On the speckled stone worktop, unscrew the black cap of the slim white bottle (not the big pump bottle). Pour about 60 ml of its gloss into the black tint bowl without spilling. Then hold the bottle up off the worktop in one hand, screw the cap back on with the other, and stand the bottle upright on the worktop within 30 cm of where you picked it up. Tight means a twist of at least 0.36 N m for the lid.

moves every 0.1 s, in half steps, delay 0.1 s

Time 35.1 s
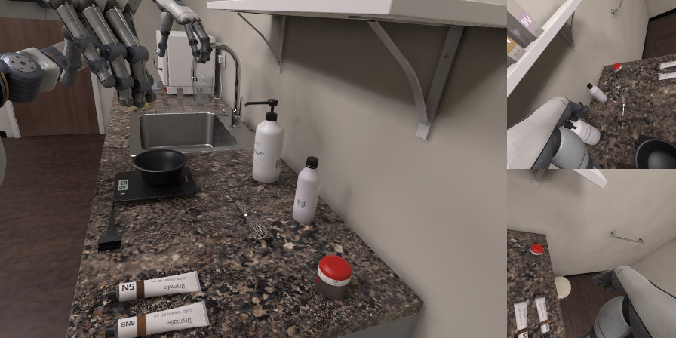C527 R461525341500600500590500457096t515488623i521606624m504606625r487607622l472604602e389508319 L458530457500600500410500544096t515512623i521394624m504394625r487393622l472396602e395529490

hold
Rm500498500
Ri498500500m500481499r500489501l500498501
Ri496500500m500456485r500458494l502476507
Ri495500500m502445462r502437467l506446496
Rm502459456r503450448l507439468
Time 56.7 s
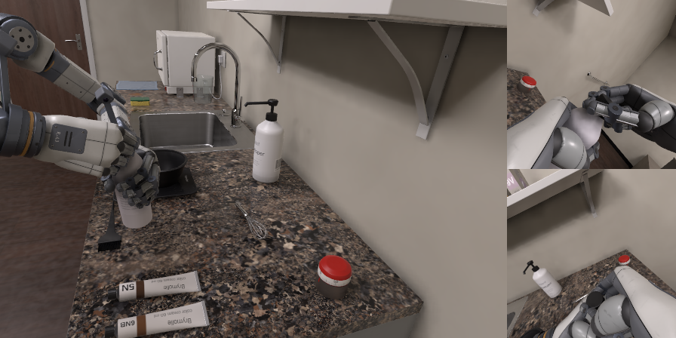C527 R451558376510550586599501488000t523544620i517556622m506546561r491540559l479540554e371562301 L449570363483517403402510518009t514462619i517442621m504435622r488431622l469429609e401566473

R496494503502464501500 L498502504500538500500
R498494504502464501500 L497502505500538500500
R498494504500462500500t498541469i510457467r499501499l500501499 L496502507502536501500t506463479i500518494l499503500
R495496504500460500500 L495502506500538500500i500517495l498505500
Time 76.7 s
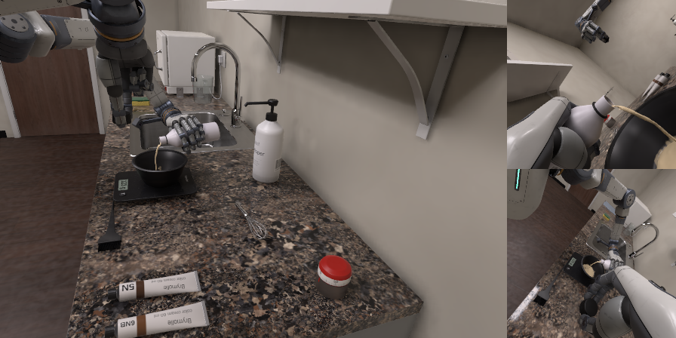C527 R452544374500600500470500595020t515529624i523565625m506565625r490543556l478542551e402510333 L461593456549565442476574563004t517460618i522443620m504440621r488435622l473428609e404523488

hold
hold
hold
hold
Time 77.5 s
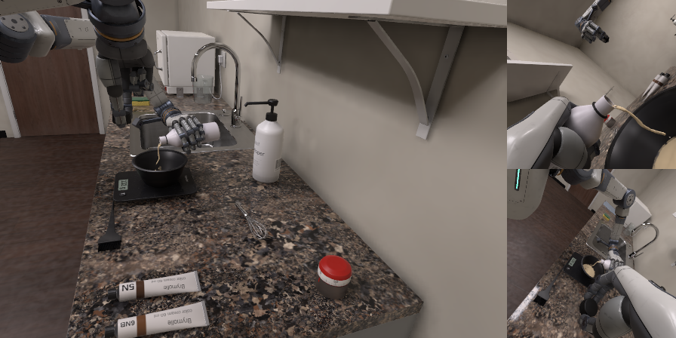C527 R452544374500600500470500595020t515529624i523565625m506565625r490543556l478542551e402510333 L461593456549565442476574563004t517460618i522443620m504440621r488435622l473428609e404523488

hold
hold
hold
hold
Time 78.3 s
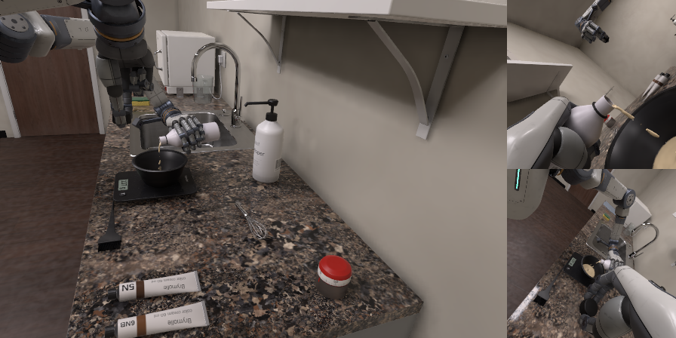C527 R452544374500600500470500595020t515529624i523565625m506565625r490543556l478542551e402510333 L461593456549565442476574563004t517460618i522443620m504440621r488435622l473428609e404523488

hold
hold
hold
hold
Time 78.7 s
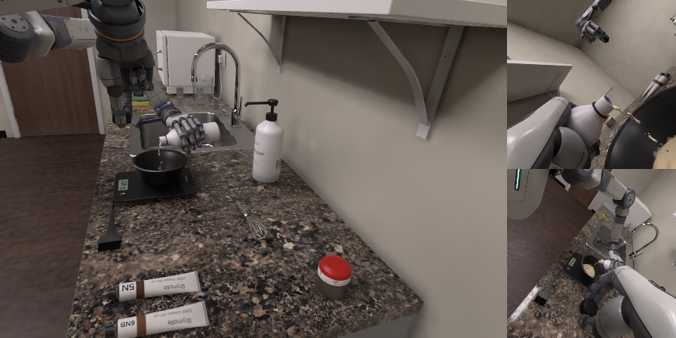C527 R452544374500600500470500595020t515529624i523565625m506565625r490543556l478542551e402510333 L461593456549565442476574563004t517460618i522443620m504440621r488435622l473428609e404523488

hold
hold
hold
hold
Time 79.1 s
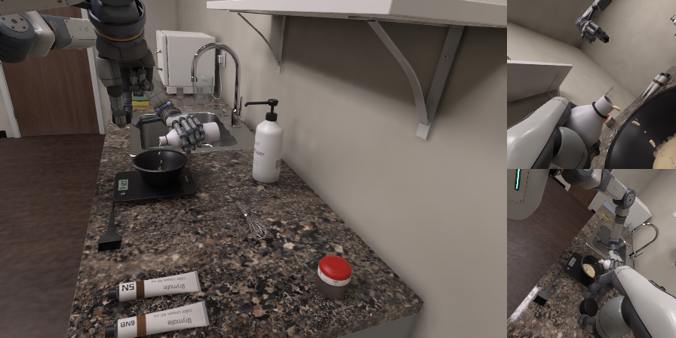C527 R452544374500600500470500595020t515529624i523565625m506565625r490543556l478542551e402510333 L461593456549565442476574563004t517460618i522443620m504440621r488435622l473428609e404523488

hold
hold
hold
hold
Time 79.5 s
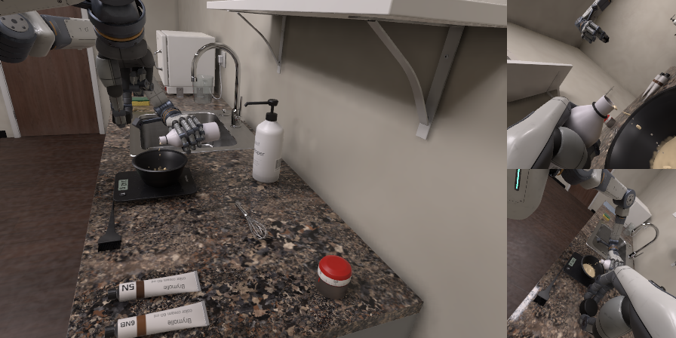C527 R452544374500600500470500595020t515529624i523565625m506565625r490543556l478542551e402510333 L461593456549565442476574563004t517460618i522443620m504440621r488435622l473428609e404523488

hold
hold
hold
L500496500496500507500
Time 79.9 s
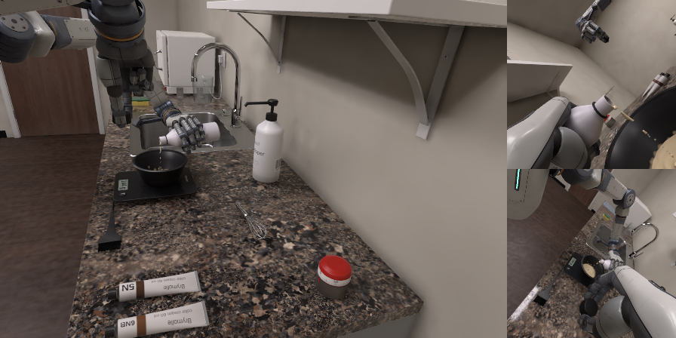C527 R452544374500600500470500595020t515529624i523565625m506565625r490543556l478542551e402510333 L461593456549565442476574563004t517460618i522443620m504440620r488435622l473428609e404523488

L498492499491500518500
L497486501484500530500
L496484498480500539500
L496482491482502545500
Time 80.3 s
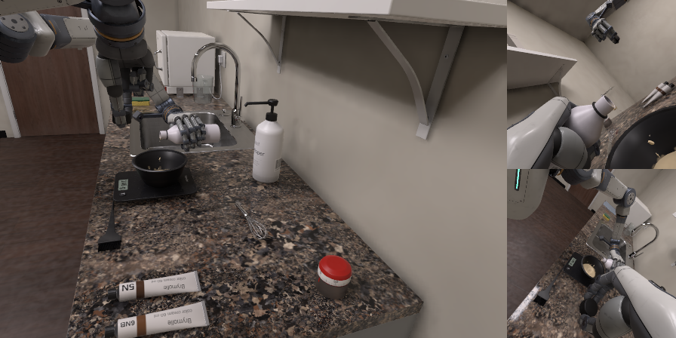C527 R452544374500600500470500595020t515529624i523565625m506565625r490543556l478542551e402510333 L461591456538567436463574557004t517460618i522443620m504440621r488435622l473428609e403522489

L494480481482504547500
Rt501513497 L491478464487510547500
L491480448492518546500e494494504
L491478435497524546500e499502502
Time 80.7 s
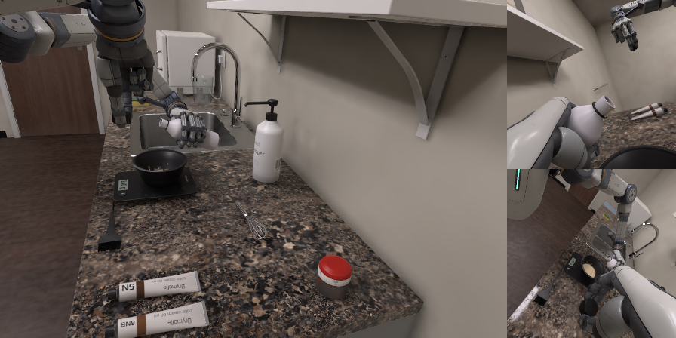C527 R452544374500600500470500595020t515529624i523564625m506565625r490543556l478542551e402510333 L458587449509568428442563552004t517460618i522443620m504440620r488435622l473428609e402520489

L490478427500528543500
Rt501512497 L489480420504530540500
Rt500511497i499494498m500495498 L488482415505532539500
Rt500510497 L488482410505534539500
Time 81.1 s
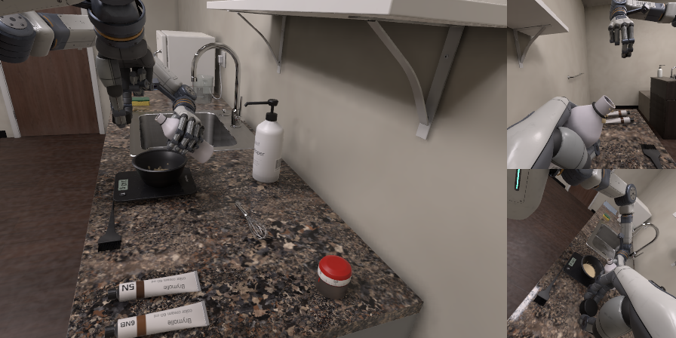C527 R452544374500600500470500595020t515529624i523564625m506565625r490543556l478542551e402510333 L454582433471566431439542567004t517460618i522443620m504440620r488435622l473428609e404521489

L487482408506534537500
L488482406506536537500
Rt501513496 L488484406506536537500
Rt501514496i499493498m500494498 L486486405507534535500
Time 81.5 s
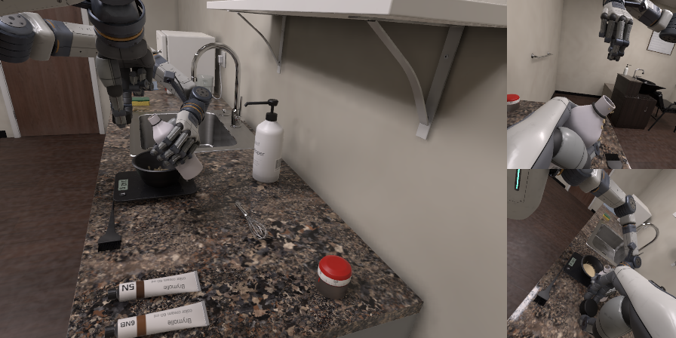C527 R452544374500600500470500595020t515529624i523564625m506564625r490543556l478542551e402510333 L449577411433554450453521586004t517460618i522443620m504440620r488435622l473428609e417531480

Rt501515496m500493498 L485486407507534535500e566532433
R499500497t501516496i499492498 L485484407507534535500
R500502496 L484484404507536535500
R503506495t501515496 L482488408505534534500
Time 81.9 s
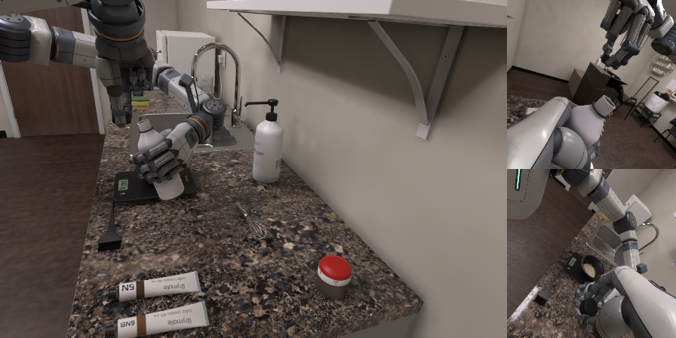C527 R452544373500600500470500595020t515530624i523565625m506565626r490543556l478542551e402510332 L445574391410535474474506597004t517460618i522443620m504440620r488435622l473428609e432539462

R504508493t501512496i499492498m500493497 L483488410505532534500
R502510492t501510497i499493498m500494498 L486490423506528528500
R503510490t500509497i499494498m500495498 L487492437504522522500
R503510490 L490494459502514514500
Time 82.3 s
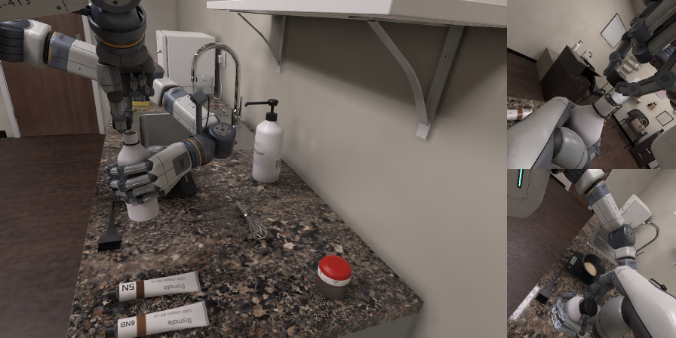C527 R453546371500600500470500595020t515529624i524564625m506564625r490543556l478542551e402511332 L441570375401514496496498600004t517460618i522443620m504440620r488435622l473428609e439544440

R503508495t501511497 L494496477501508507500
R502504496t501514496i499494498m500494498 L497498489500504504500
R501502498t502516496i499493498m500493498
Ri499492498m500493497 L500500500
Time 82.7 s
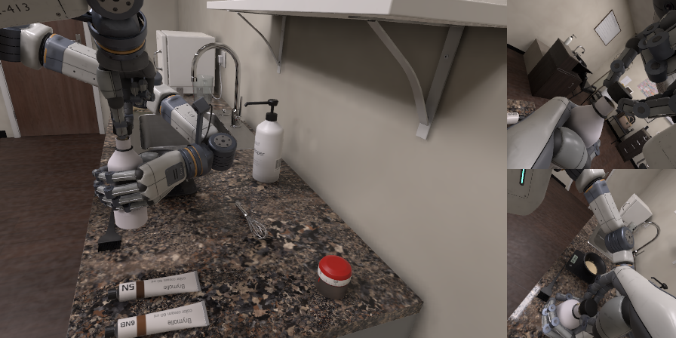C527 R453547370500600500470500595020t515529624i524564625m506564626r490543556l478542551e402511332 L440570372400510500500498600004t517460618i522443620m504440620r488435622l473428609e440545434

hold
hold
Rt500513496i498493498m500494498
Rt500512497
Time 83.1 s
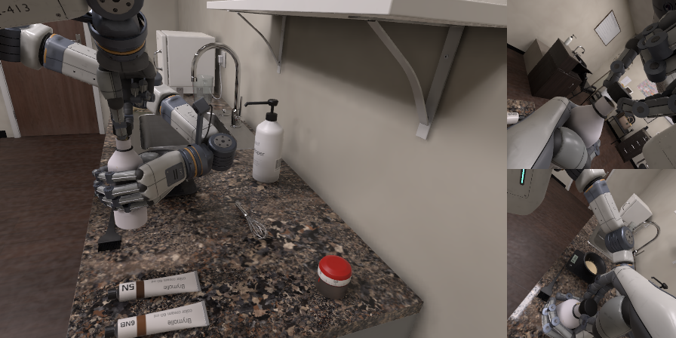C527 R453547370500600500470500595020t515529624i524564625m506564625r490543556l478542551e402511332 L440570372401510500500498600004t517460618i522443620m504440620r488435622l473428609e440545434

Rt500511497i499494498m500495498
hold
hold
hold
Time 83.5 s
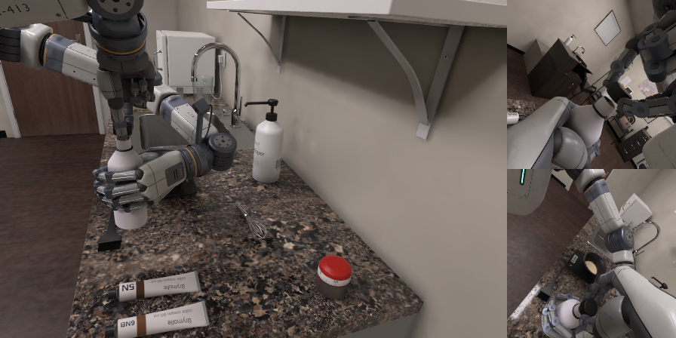C527 R453547370500600500470500595020t515529624i524564625m506564625r490543556l478542551e402511332 L440570372401510500500498600004t517460618i522443620m504440620r488435622l473428609e440545434

hold
R498502499 L501500498497500496500
R498504499 L504500497496500495500
R498508499 L504500497493500496500
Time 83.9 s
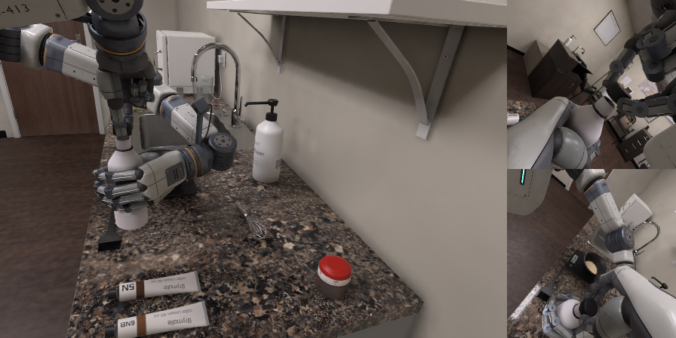C527 R453548370500600500470500595020t515529624i524564625m506564625r490543556l478542551e402512331 L441570371401512500500499600004t517460618i522443620m504440620r488435622l473428609e440545434

R497510501499500502500 L502500496495502497500
R499510502
R500510500 L501500498499500497500
R500508500498504499500 L500500500498498499500
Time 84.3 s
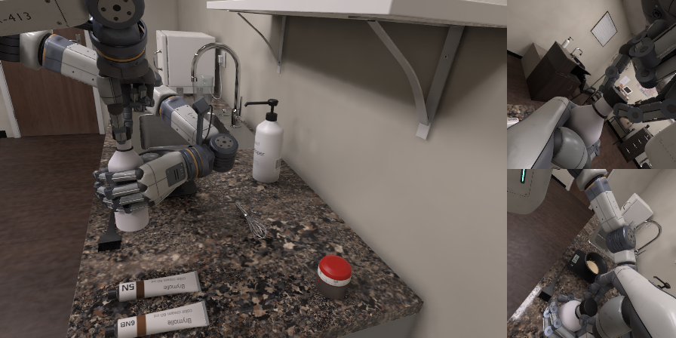C527 R453549370499600500470500595020t515529624i524564625m506564625r490543556l478542551e402513331 L441570371401513500501502600004t517460618i522443620m504440620r488435622l473428609e440545433

R500510500498508499500t501513496i499493498m500494498 L500498500500496500500
R501512498500512500500t501517495i498491498m500493498 L501498498501494498500t507459474i498525490r500501500
R501512498500520500500t502519494i498490497m500491497 L501496498499492497500
R500508500500528500500t502522492i498488496m500489496 L502498496498488499500
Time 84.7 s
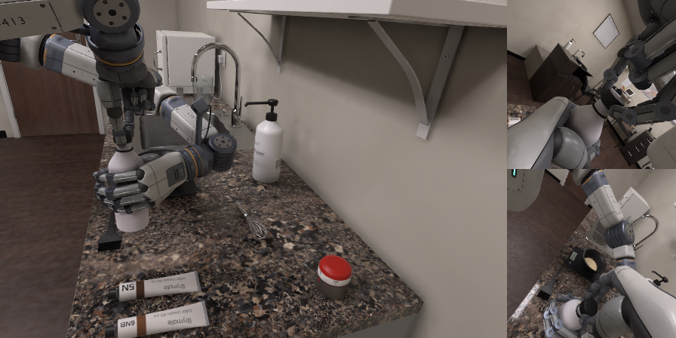C527 R453552370500600499480501598020t515530624i523564625m506565625r490543556l478542551e401514325 L441570371401513496496502600005t517460618i521442621m504440621r488436622l472428609e440545436

R499502502502534501500t502515495i499492497m500493497e485496454 L501500498500484500500
R499500502502540501500t502513496i499494498m500494498 L502500496501480498500t507458473i499527488
R500500500500548500500 L502500496501478498500
R500500500500556500500t502515496i499494498 L502500496500476500500
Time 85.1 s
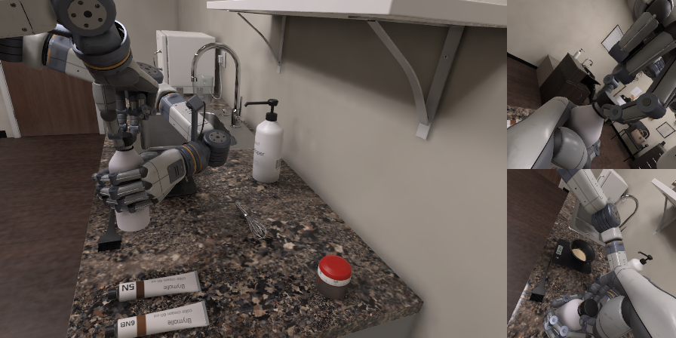C527 R453552370499600499510501600020t514529624i523563624m506564625r490543556l478542551e397513315 L441570369403514482482503598004t517460618i520442621m504440620r488436622l472428609e438545444

R500500500500564500500t503516496i499493498m500493498 L503500495500472500500
R500500500498570499500t503518495e467464458 L503500495500468500500
R499500502500576500500t503517495 L503500495500466500500
R498500504500578500500t502516495e471430492 L505500496500466500500
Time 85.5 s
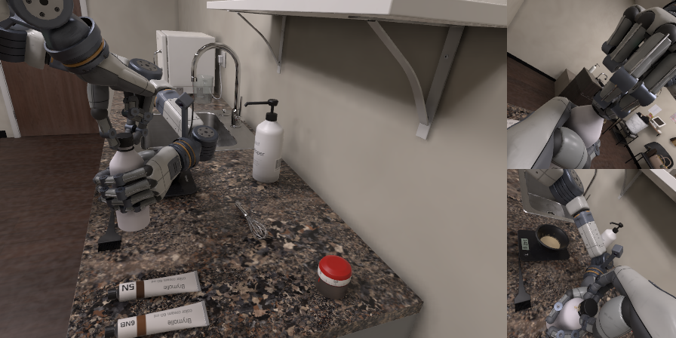C527 R453552371499600499558501581020t515530624i524564625m507565626r490543556l478542551e391506306 L442570367409513460460502592004t517460618i520442621m504440621r488436622l472429609e434545455

R501500503500578500500t502515496 L505500496500466500500
R501500503502580501500t502514496e482420531 L505500496501464498500
R499500502502580501500t502513496i498493498m500493497 L506500496501464498500
R499500502500580500500t502511497i499494498m500495498 L506500496500464500500
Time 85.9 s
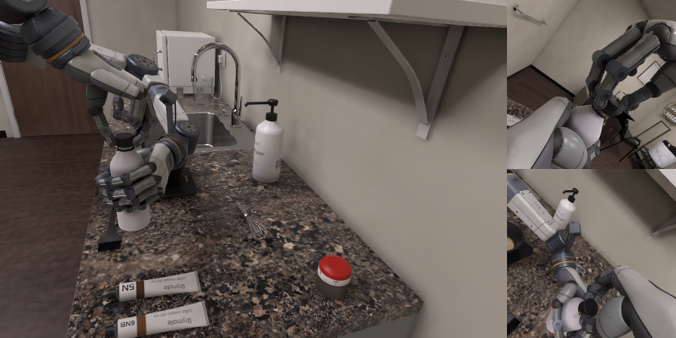C527 R453552371499600500594501535020t515529624i524564625m507565625r490543556l478542551e387490312 L443570365423514438437502578004t517460618i520442621m504440620r488436622l472429609e428544464

R501502503500586500500e500448574 L507500495500462500500
R501500503502586501500t502513496i499494498m499494498 L509500496500462500500
R501500503502588501500e523500559 L508500497498462499500
R499500502500586500500i498493498e540534545 L506500496500464500500
